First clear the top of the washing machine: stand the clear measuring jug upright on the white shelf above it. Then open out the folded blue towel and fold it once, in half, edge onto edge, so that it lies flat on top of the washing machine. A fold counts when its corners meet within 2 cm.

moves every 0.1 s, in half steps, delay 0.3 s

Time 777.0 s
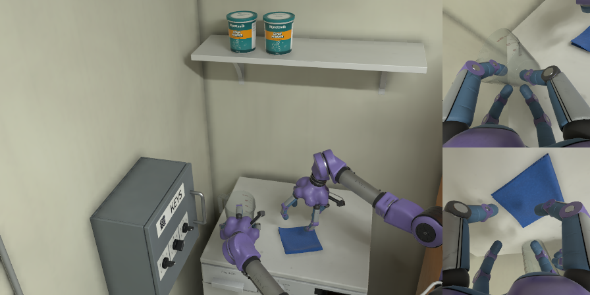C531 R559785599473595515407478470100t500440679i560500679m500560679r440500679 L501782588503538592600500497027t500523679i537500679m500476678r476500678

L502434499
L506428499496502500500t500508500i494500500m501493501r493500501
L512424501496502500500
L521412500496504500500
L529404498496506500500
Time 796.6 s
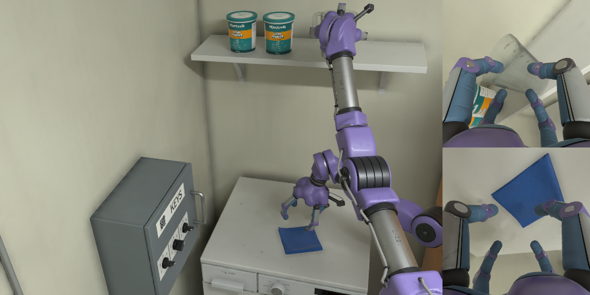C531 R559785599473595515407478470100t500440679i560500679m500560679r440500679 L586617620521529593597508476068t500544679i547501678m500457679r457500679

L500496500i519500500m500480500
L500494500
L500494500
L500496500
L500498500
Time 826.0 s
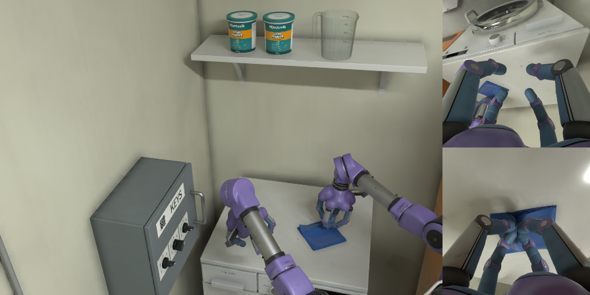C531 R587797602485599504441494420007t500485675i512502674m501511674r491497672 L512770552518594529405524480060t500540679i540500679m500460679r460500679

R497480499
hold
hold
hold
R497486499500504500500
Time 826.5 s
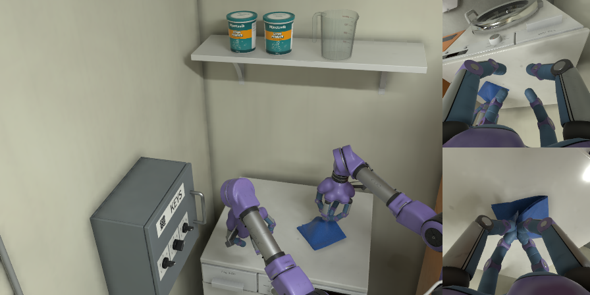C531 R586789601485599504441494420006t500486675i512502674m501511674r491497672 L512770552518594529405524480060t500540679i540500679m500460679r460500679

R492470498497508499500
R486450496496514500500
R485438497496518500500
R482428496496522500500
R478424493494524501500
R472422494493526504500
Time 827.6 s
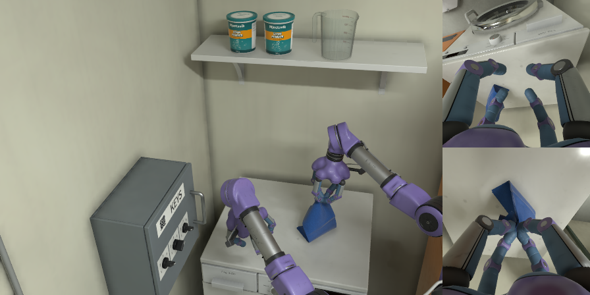C531 R577762599483599502419487443006t500486675i512502674m501511674r491498672 L512770552518594529405524480060t500540679i540500679m500460679r460500679

R442432492494542514500
R440438493493542517500m499484490
R438448494494540519500
R437460493492536520500
R434470490493532522500
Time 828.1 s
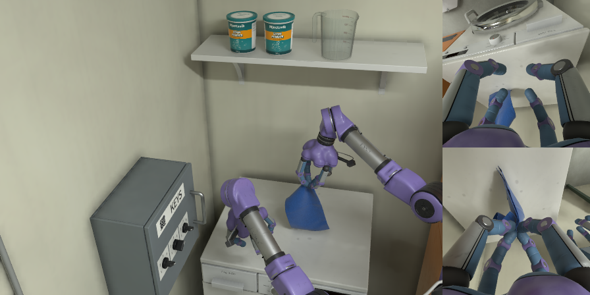C531 R562743597473596504406475477006t500486675i512502674m501511674r491498672 L512770552518594529405524480060t500540679i540500679m500460679r460500679

R434478492494530523500
R432486491493528524500
R432488491493526526500
R439490492494524523500
R448492491497520520500t500511494
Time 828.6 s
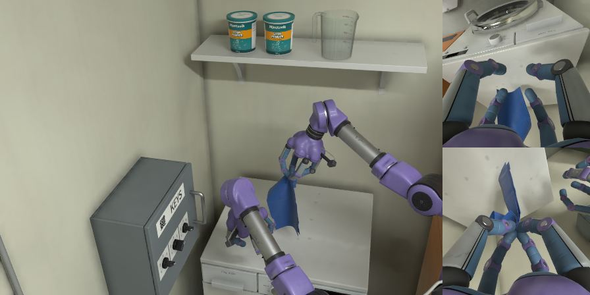C531 R546735595460591509409459505006t500486675i512501674m501511674r491498672 L512770552518594529405524480060t500540679i540500679m500460679r460500679

R459494495497514515500
R471498497498510513500
R486498499499506507500i483498489r513502492
Rt500511493
hold
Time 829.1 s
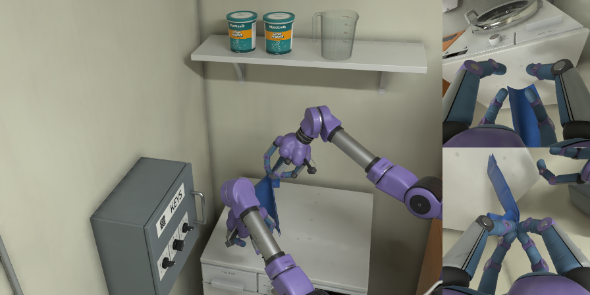C531 R530732593445583513421444526005t500486675i512502674m501511674r491498672 L512770552518594529405524480060t500540679i540500679m500460679r460500679

Ri482498489
hold
hold
hold
hold
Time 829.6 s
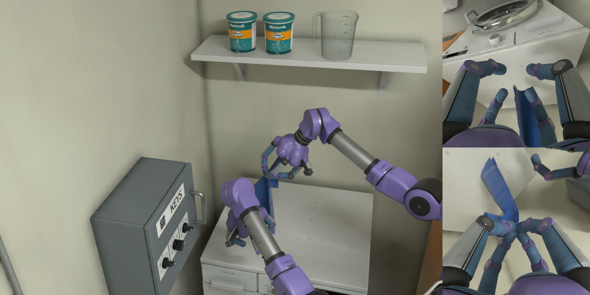C531 R529732593444582514423442527006t500486675i512502674m501511674r492498672 L512770552518594529405524480060t500540679i540500679m500460679r460500679

hold
hold
hold
hold
hold
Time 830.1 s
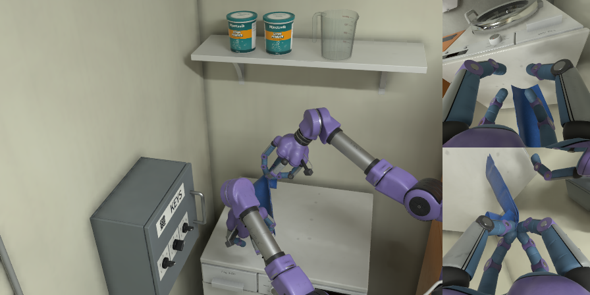C531 R529732593444582514423442527006t500486676i512502675m501511674r492498672 L512770552518594529405524480060t500540679i540500679m500460679r460500679

hold
hold
hold
hold
hold
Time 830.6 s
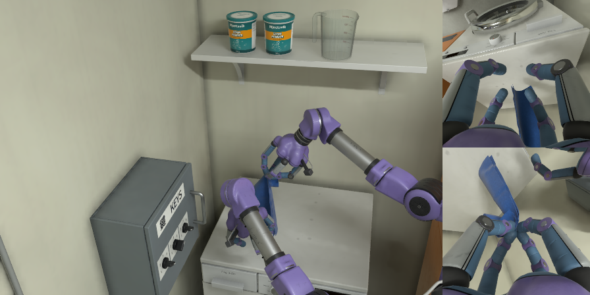C531 R529732593444582514423442527006t500486676i512502675m501511674r492498672 L512770552518594529405524480060t500540679i540500679m500460679r460500679

hold
hold
hold
hold
hold
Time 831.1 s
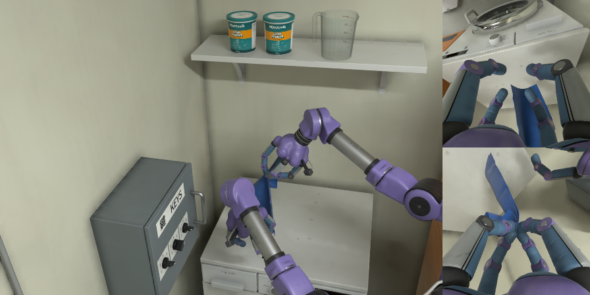C531 R529732593444582514423442527006t500486676i512502675m501511674r492498672 L512770552518594529405524480060t500540679i540500679m500460679r460500679

hold
hold
hold
hold
hold
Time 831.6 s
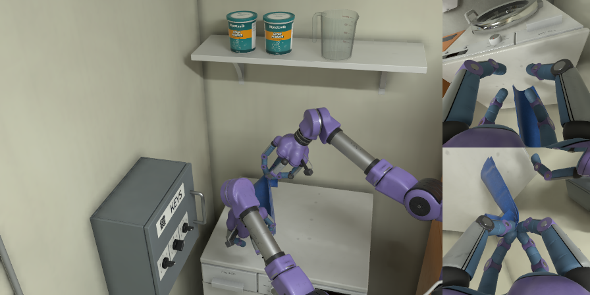C531 R529732593444582514423442527006t500486676i512502675m501511674r492498672 L512770552518594529405524480060t500540679i540500679m500460679r460500679

hold
hold
hold
hold
hold
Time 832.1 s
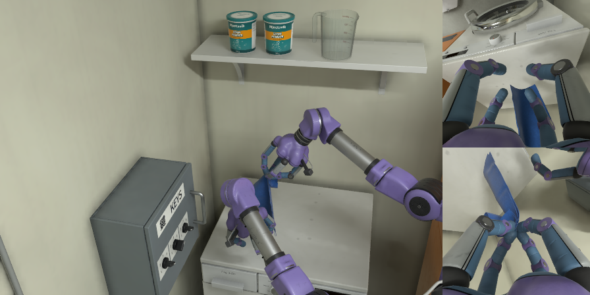C531 R529732593444582514423442527006t500486676i512502675m501511674r492498672 L512770552518594529405524480060t500540679i540500679m500460679r460500679

hold
hold
hold
hold
hold
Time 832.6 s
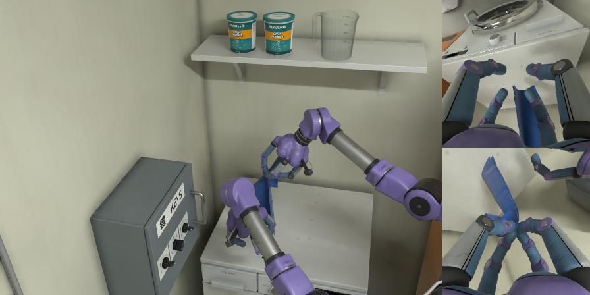C531 R529732593444582514423442527006t500486676i512502675m501511674r492498672 L512770552518594529405524480060t500540679i540500679m500460679r460500679

hold
hold
hold
hold
hold
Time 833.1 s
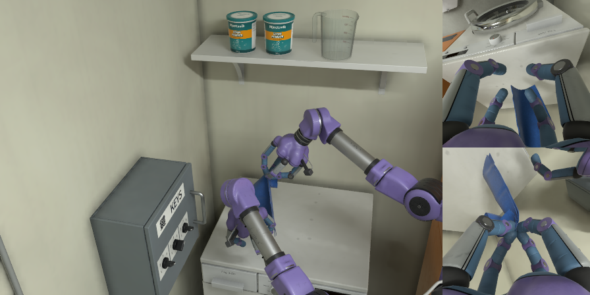C531 R529732593444582514423442527006t500486676i512502675m501511674r492498672 L512770552518594529405524480060t500540679i540500679m500460679r460500679

hold
hold
hold
hold
R503514501
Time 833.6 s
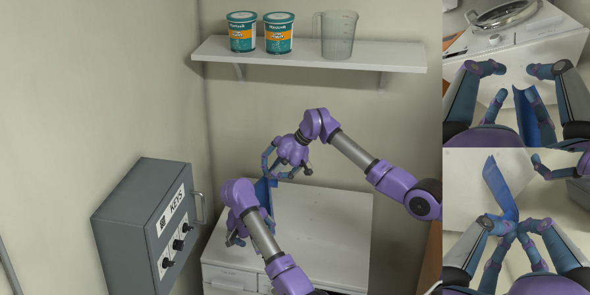C531 R529732593444582514423442527006t500486676i512502675m501511674r492498672 L512770552518594529405524480060t500540679i540500679m500460679r460500679

R507530501501500497500
R513546500500500496500
R517554498497500495500
R530556500496500493500
R543550504495498491500
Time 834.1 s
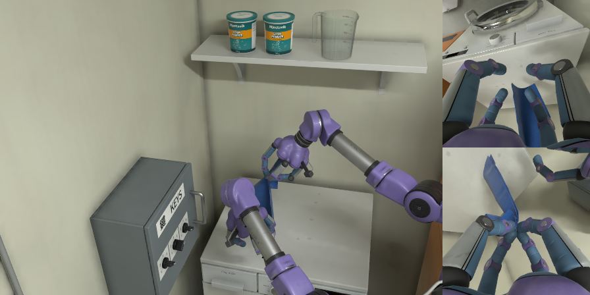C531 R530734593444582514423443527006t500486676i512502675m501511674r492498672 L512770552518594529405524480060t500540679i540500679m500460679r460500679

R556540507493498490500
R561532508490496489500
R564532509491496487500
R563534507493496488500
R565540507493498488500
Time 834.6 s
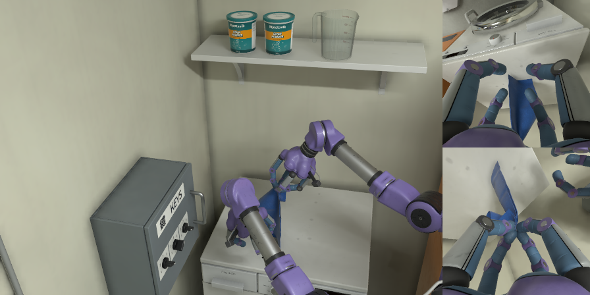C531 R539747594450586511419449528006t500486676i512502675m501511674r492498672 L512770552518594529405524480060t500540679i540500679m500460679r460500679

R563544507493498488500
R563548507493498488500
R560550507495498487500
R556552507495500487500
R548550506496500488500
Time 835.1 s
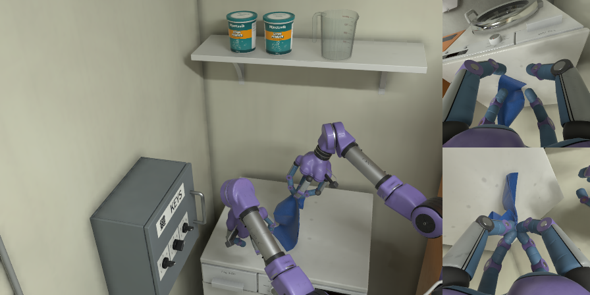C531 R558758596459591504413460529006t500486676i512502675m501511674r492498672 L512770552518594529405524480060t500540679i540500679m500460679r460500679

R541554505499500489500
R539554504500500491500
R536556504500500491500
R535556502500500491500
R532554501500500491500
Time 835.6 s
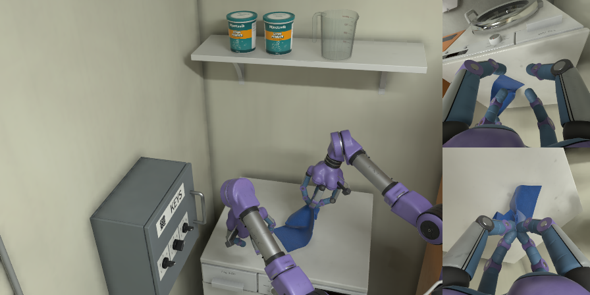C531 R571772597469595501409470529006t500486676i512502675m501511674r492498672 L512770552518594529405524480060t500540679i540500679m500460679r460500679

R530550502500500491500
R525542505501500493500
R518530504
R510516502501500497500
hold
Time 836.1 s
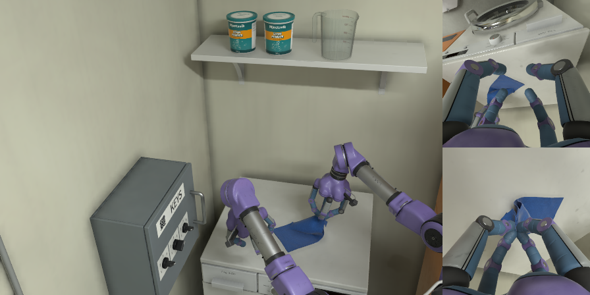C531 R580786598476597501407477529006t500486676i512502675m501511674r492498672 L512770552518594529405524480060t500540679i540500679m500460679r460500679

hold
hold
hold
L510506511499492498500t500499499m500501499r502500499
L523514522497482495500t500499500i499500500m500501500r501500500
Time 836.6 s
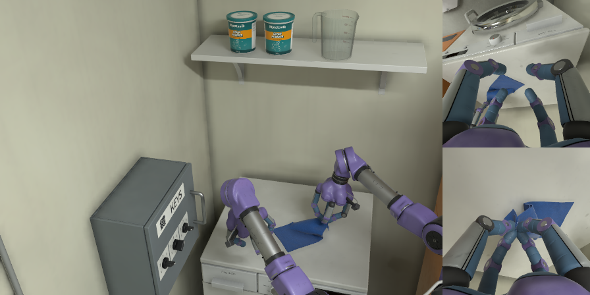C531 R582789598477597501407478529006t500486676i512502675m501511674r492498672 L512770552518594529405524480060t500540679i540500679m500460679r460500679

L540524538494468492500
L549530549493458490500
L559534559492452489500
L562536562491448487500
L566538565491446487500
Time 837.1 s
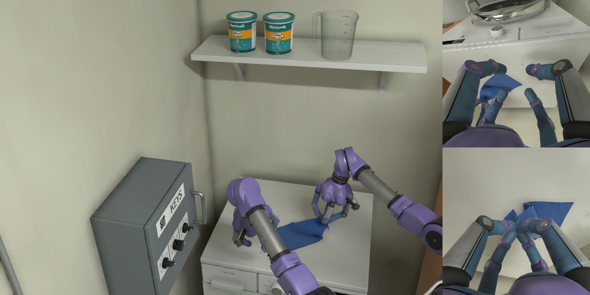C531 R582789598477597501407478529006t500486676i512502675m501511674r492498672 L520774559517594529413528460059t500539679i539500679m500461679r461500679

L566538565491446487500
L566538565491446487500
L564538561493448486500
L557534556493454488500
L548530547495460491500
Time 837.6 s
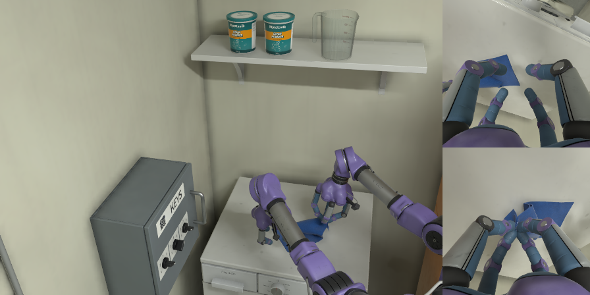C531 R582789598478597501407478529006t500486676i512502675m501511674r492498672 L536784576515595527445531422059t500539679i539500679m500461679r461500679

L534528534497472495500
L520528521498482496500
L507532510
L503532505
L503530501502500499500
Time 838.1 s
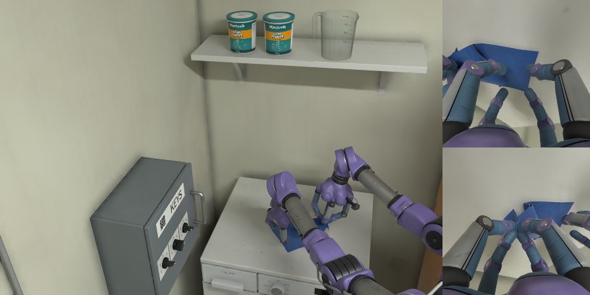C531 R582789598477597501407478529006t500486676i512502675m501511674r492498672 L547792586514595527473530409059t500539679i539500679m500461679r461500679

L500526500
R497498499 L496518497
R492494498501500502500 L493508495
R486486496502500504500 L485502490
R482482496502500504500 L479502486
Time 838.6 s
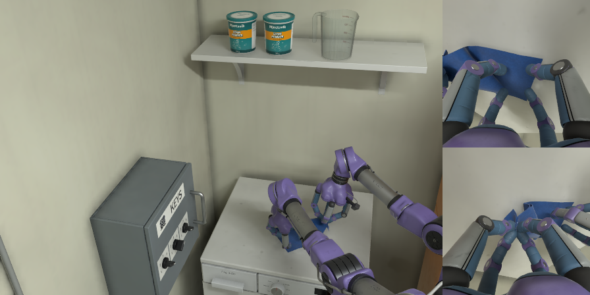C531 R582789598477597501407478529006t500486676i512502675m501511674r492498672 L548799587514595528475530408058t500538679i539500679m500461679r461500679

R478478496502500504500 L474502485
R474476493503502505500 L470502482
R471474493503502505500 L469502480t500502501
R471474493503500505500 L470502482t500503501
R475476495503500505500 L471502484
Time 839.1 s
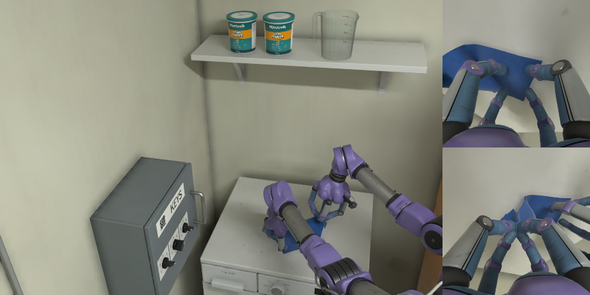C531 R577784597474597503408474529006t500486676i512502675m501511674r492498672 L542800584514595528475530408057t500537678i539500679m500461679r461500679

R479480495 L476502485
R485484497502500504500 L485502488t500503501
R490490498 L489502492
R496496500 L494502497t500504501
hold
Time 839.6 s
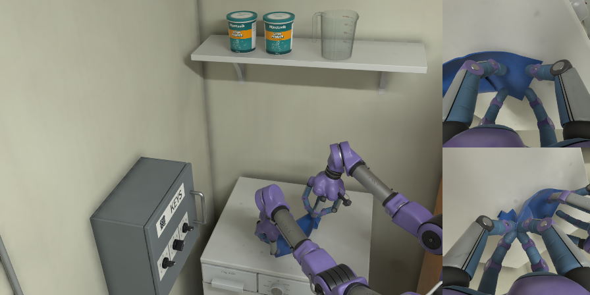C531 R571779595471596505409471529006t500486676i512502675m501511674r492498672 L536800580514595528475531408057t500538678i539500679m500461679r461500679

R500500500
hold
hold
hold
Lt500504502
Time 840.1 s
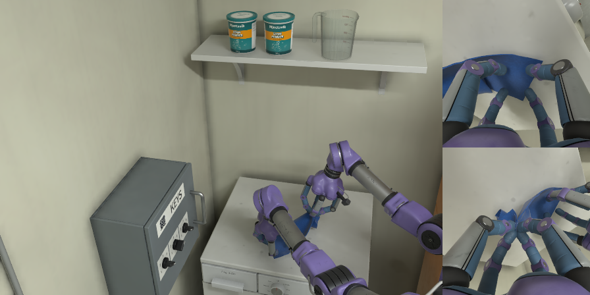C531 R570778595470595505409470529006t500486676i512502675m501511674r492498672 L535800579514595528475530408058t500538678i539500679m500461679r461500679

hold
hold
R502500499
R510504493496500497500
R519510485490498494500
R526516477487496493500 Lt500504501
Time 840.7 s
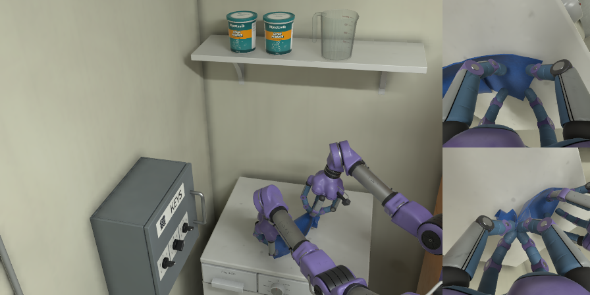C531 R570778595470595505409470529006t500486676i512502675m501511674r492498672 L535799579514595528475530408058t500538679i539500679m500461679r461500679

R530518475486496491500
R530524475486498491500
R527526479489502492500
R525532480492504493500
R522534482494504494500
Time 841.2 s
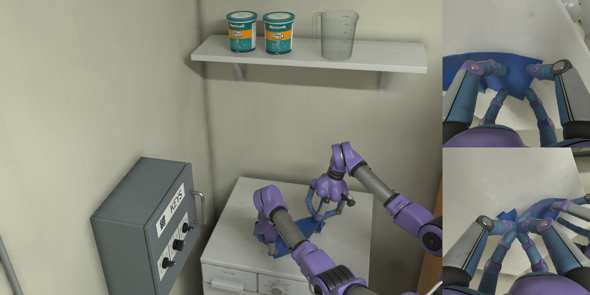C531 R576781590475597496407477529006t500486676i512502675m501511674r492498672 L535799579514595528475530408058t500539679i539500679m500461679r461500679

R522538482496504493500
R521534484496506493500
R518530483496506493500
R514526488497504495500
R508516494 Lt500504502
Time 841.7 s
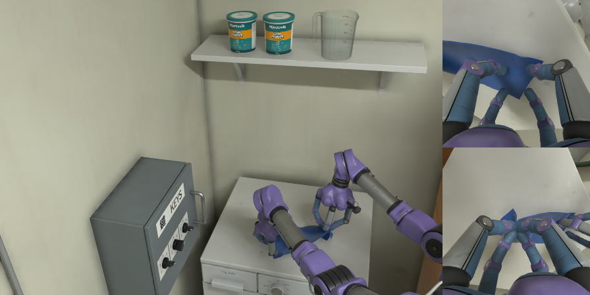C531 R582790585480598492407484533006t500486676i512502675m501511674r492498672 L535799579514595527475530408058t500539679i539500679m500461679r461500679

hold
hold
R500500500
hold
R499500498 L499504498
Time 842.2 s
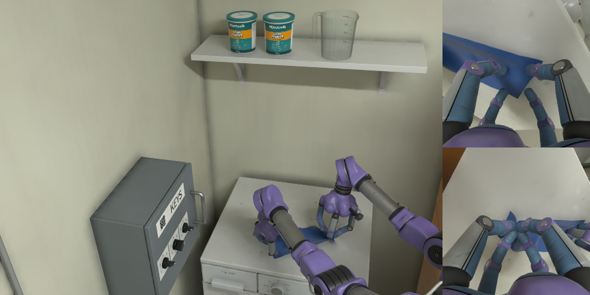C531 R585794583483598491408487536006t500486676i512502675m501511674r492498672 L535799579514595527475530408058t500539679i539500679m500461679r461500679

R496498497498500501500 L496504497
R490496494 L490504494
R485494492497500504500 L485504492t500504501
R480494488496500505500 L479504486
R476496485494500506500 L475504484
R471498484492500506500 L470504482
R468502483493500508500 L467504481
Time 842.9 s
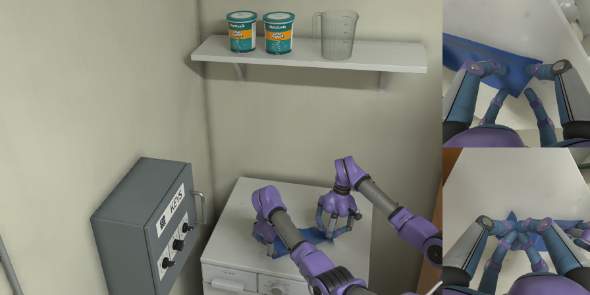C531 R583793581481598489408486536006t500486676i512502675m501511674r492498672 L533799578514595528475530408058t500539679i539500679m500461679r461500679

R471508484493500508500 L467504481
R472516481493500508500 L469504480
R474518485492500506500 L472504481
R477518487494498506500 L476502485
R484514491496500505500 L483502489
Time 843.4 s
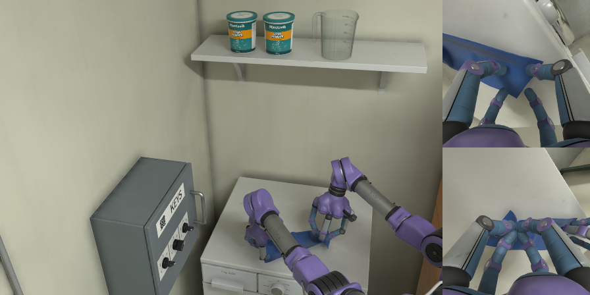C531 R575794577475595483409483537006t500486676i512502675m501511674r492498672 L525799573514595528475530408058t500539679i539500679m500461679r461500679

R489510492497500504500 L487504493
R494504497 L493504495t500503501
hold
hold
hold
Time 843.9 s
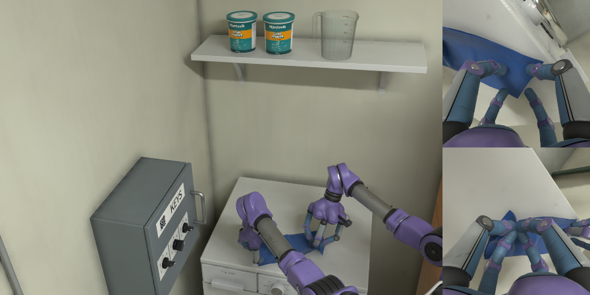C531 R570797574472594479409481538006t500486676i512502675m501511674r492498672 L520799570514595528475530408059t500539679i539500679m500461679r461500679

R499506498 Lt500503501
R496508497
R494512497
R492514498
R494514497
R495508498
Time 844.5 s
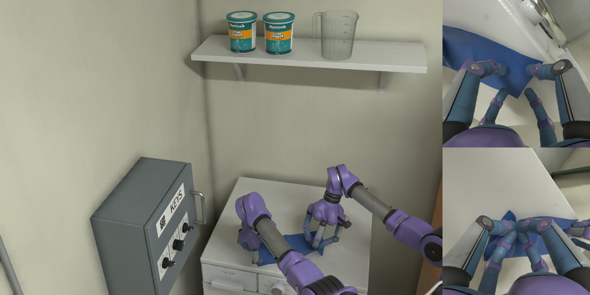C531 R570798573472593479409481538006t500486676i512502675m501511674r492498672 L520799570514595528475530408059t500539679i539500679m500461679r461500679

R499506503503500501500 L504502503
R503502510506500499500 L506504506
R508500519509500495500 L512504510
R510500527514500493500 L518504513
R514500535518500491500 L523504517t500502502
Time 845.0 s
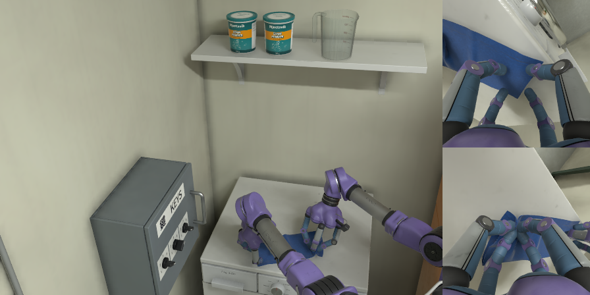C531 R568801573471594479409481537006t500486676i512502675m501511674r492498672 L520799570514595527475530408059t500539679i539500679m500461679r461500679

R516500539521500489500 L525502518
R517500545523502488500 L529504521
R515500546526502489500 L530504523t500501501
R518500547526500489500 L529504521t500502500
R516502543523500488500 L526504520t500502500
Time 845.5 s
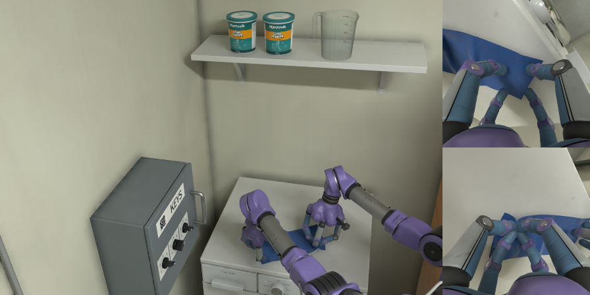C531 R572801581478597491408482535006t500486676i512502675m501511674r492498672 L524799573514595527475530408059t500539680i539500679m500461679r461500679

R515502537521500489500 L525504518
R512502532518500491500 L522502516
R509502522512500493500 L515504510
R505500513510500497500 L511504508
R503500505
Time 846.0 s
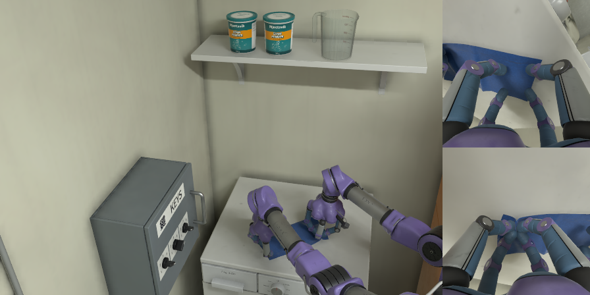C531 R576801593488599512406485532006t500486676i512502675m501511674r492498672 L531799578514595527475530408058t500539679i539500679m500461679r461500679

hold
hold
R500502500
hold
R501502502499500498500
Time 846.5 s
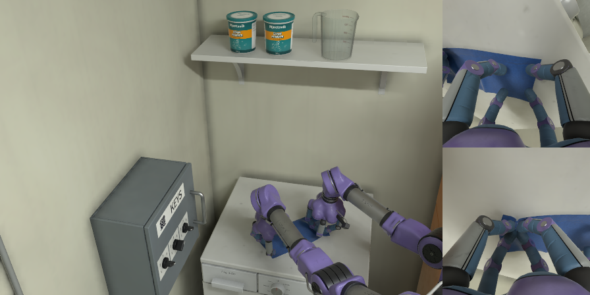C531 R578801597491598519406485531006t500486676i512502675m501511674r492498672 L533799580514595527475530408058t500539679i539500679m500461679r461500679

R500500504501500497500
R501500506503500494500
R500500504505500493500
R500500504502500492500t500510494i485498490m499486491r511502493
R500500504503500494500t500504498i494498497m499495497r502502499
R500500504t500494502i507498503m499508503r489502505
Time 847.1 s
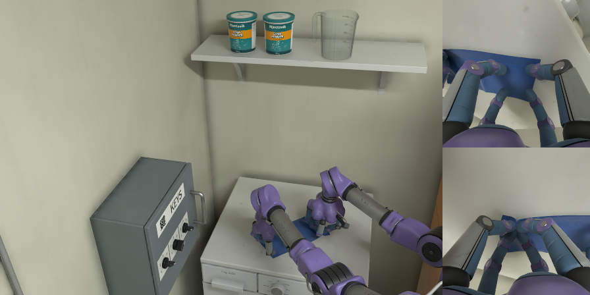C531 R578802598494598520406488530006t500486676i512502675m501511674r492498672 L533799580514595527475530408058t500539679i539500679m500461679r461500679

R500500504t500491503i511498504m499512504r485502506
R502498508t500487503i516498504m500516505r481501506
R504500507498500501500t500492502i511500503m500510503r489500503
R504500507t500494500i510500501m500508501r492500501
R504502507499500503500t500497500i508500501m500504500
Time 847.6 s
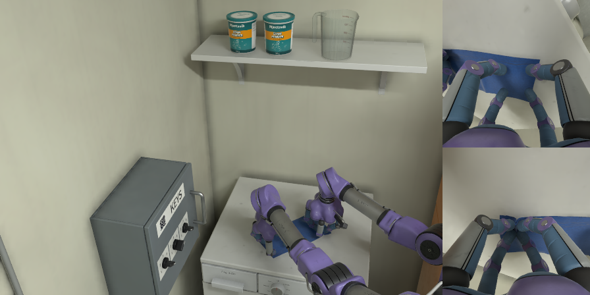C531 R578802599497597522405490530020t500479678i519500677m500519677r481500677 L533800580514595527475530408058t500538679i539500679m500461679r461500679

R503502505499500503500t500495500i511500501m500505500r495500500 L501500502t500503501
R503502505i510500501 L501496502
R501500506t500494500i512500501m500505500r495500500 L501490502
R504500507i511500502m500504500 L503486501
R504500507498500501500t500493500i512500502m500506500r494500500 L500488500t500511500i512500501m500488500r488500500
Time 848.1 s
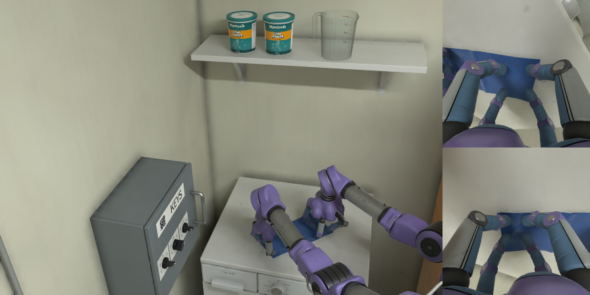C531 R579801601495598521405489530040t500470679i530500678m500530679r470500679 L533799580514595527475530408059t500539679i539500679m500461679r461500679

R504502507i510500502r496500500 L500494500499498503500t500513499i515500500m500485500r485500500
R501502506t500495500i511499502m500506500r494500500 L497500499497498504500
R500502504501500502500 L497500499497500506500
R501502506t500496500i511499501m500506500r494500500 L493500499496498509500
R503504505i510500501m500504500r496500500 L492500498495498512500
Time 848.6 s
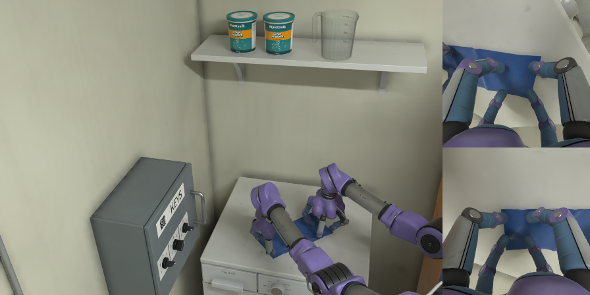C531 R580801602495598520405489530054t500462679i540500678m500536679r464500679 L533797580513595528476530408077t500549679i547500679m500453679r453500679

R503504505t500495500i512500501m500505500r495500500 L490502498494498514500
R503502505m500504500r496500500 L489502497495498516500
R503502505500500500500t500495500i511500502m500506500r494500500 L490502498494498514500
R503504505m500504500r496500500 L492502498494498514500
R501504506t500495500i510499502m500506500r494500500 L492502498496498514500
